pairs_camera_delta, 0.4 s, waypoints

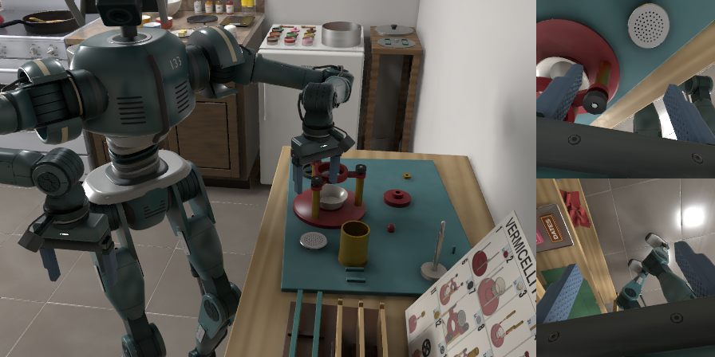R -326 171 897, 0 87 49, -99 -6 12, 96. L 111 10 1180, 1 86 51, -89 25 -39, 84. Base. Camera 1608, -1 -86 -50

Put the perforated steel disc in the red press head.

R: position x=+0 y=+0 z=+0 rotation rx=+0.0 ry=+0.0 rz=+0.0 | L: position x=-3 y=+83 z=-6 rotation rx=-0.7 ry=-4.7 rz=-2.8 | base forward=+0 left=+0 turn_left=+0.0
